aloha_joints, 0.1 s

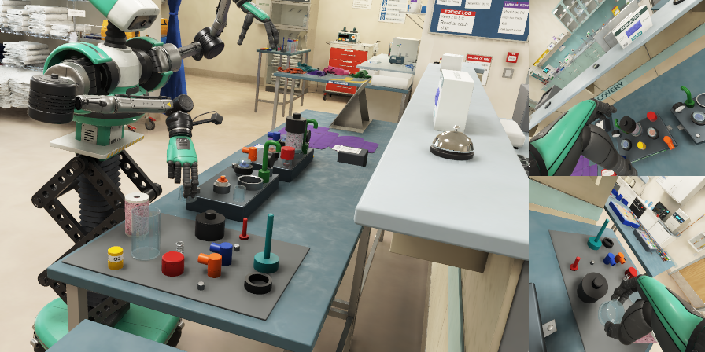R joints 100 74 -102 133 53 -102 120, 402 -311 105, 1 0 -100, 48 -88 0, 36, tips 15 20 124, 24 70 125, 6 71 125, -9 40 61, -21 40 55. L joints 117 60 -60 107 87 -108 44, 426 252 447, 0 1 -100, -100 0 0, 96, tips 15 12 123, 21 -106 124, 4 -106 125, -13 -107 122, -28 -104 102. Torso joints 274. Base. Camera 818 -1459 575, -18 93 -33, 97 21 8
[2.040, 1.051, -1.040, 1.863, 1.520, -1.893, 0.767, 1.00, 0.015, 0.012, 0.123, 0.021, -0.106, 0.124, 0.004, -0.106, 0.125, -0.013, -0.107, 0.122, -0.028, -0.104, 0.102, 1.737, 1.283, -1.781, 2.321, 0.931, -1.783, 2.088, 0.38, 0.015, 0.020, 0.124, 0.024, 0.070, 0.125, 0.006, 0.071, 0.125, -0.009, 0.040, 0.061, -0.021, 0.040, 0.055, 0.274, 0.000, 0.000, 0.000]

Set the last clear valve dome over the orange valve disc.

[2.048, 1.045, -1.038, 1.854, 1.520, -1.899, 0.763, 1.00, 0.015, 0.012, 0.123, 0.021, -0.106, 0.124, 0.004, -0.106, 0.125, -0.013, -0.107, 0.122, -0.028, -0.104, 0.102, 1.830, 1.141, -1.768, 2.303, 1.040, -1.845, 2.103, 0.22, 0.016, 0.031, 0.122, 0.023, 0.065, 0.124, 0.006, 0.067, 0.124, -0.009, 0.040, 0.058, -0.021, 0.040, 0.054, 0.270, 0.000, 0.000, 0.000]
